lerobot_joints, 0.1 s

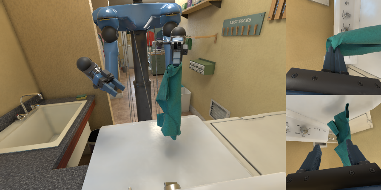R joints 20 11 127 59 -110 -44, 494 -172 1243, 40 71 -58, -87 50 1, 63. L joints -10 23 138 10 -102 87, 571 92 1362, 80 -31 -51, -48 17 -86, 4. Torso joints 843. Base. Camera 1113 -103 1478, -91 7 -40, 11 99 -7
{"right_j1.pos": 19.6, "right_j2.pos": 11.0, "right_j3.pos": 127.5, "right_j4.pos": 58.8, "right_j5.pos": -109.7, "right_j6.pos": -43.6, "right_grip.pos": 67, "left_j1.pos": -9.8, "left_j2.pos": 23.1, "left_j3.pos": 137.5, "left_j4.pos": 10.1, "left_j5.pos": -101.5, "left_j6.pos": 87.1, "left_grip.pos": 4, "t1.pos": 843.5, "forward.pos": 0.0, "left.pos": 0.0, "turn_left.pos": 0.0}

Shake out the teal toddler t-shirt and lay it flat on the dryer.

{"right_j1.pos": 18.7, "right_j2.pos": 12.6, "right_j3.pos": 125.7, "right_j4.pos": 60.3, "right_j5.pos": -110.1, "right_j6.pos": -43.9, "right_grip.pos": 67, "left_j1.pos": -4.9, "left_j2.pos": 22.7, "left_j3.pos": 136.4, "left_j4.pos": 20.8, "left_j5.pos": -99.7, "left_j6.pos": 83.1, "left_grip.pos": 0, "t1.pos": 843.5, "forward.pos": -0.2, "left.pos": -0.1, "turn_left.pos": 0.0}
